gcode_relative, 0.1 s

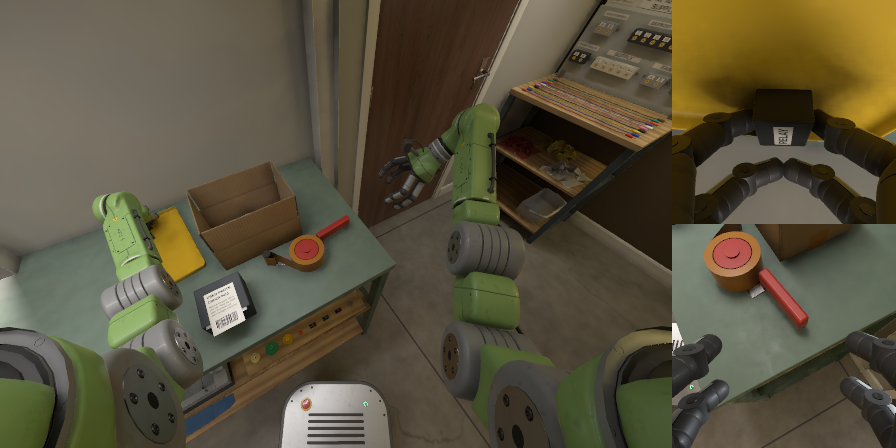R 617 -152 1061, -3 64 -77, 100 5 0, 85, tips 19 -50 147, 18 50 146, -18 50 146, -18 -50 146. L 629 674 894, 43 49 -76, -75 66 0, 30, tips 19 22 146, 18 -24 146, -18 -6 141, -18 7 141. Base. Head 0 52. Camera 109 1 1554, 61 0 -79, 0 -100 0

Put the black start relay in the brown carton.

T1 G91 G1 X0.2 Y0.3 Z-0.1 A0.0 B0.0 C0.0 S85.2
T2 G91 G1 X-5.5 Y-6.2 Z15.0 A0.0 B0.0 C0.0 S15.8
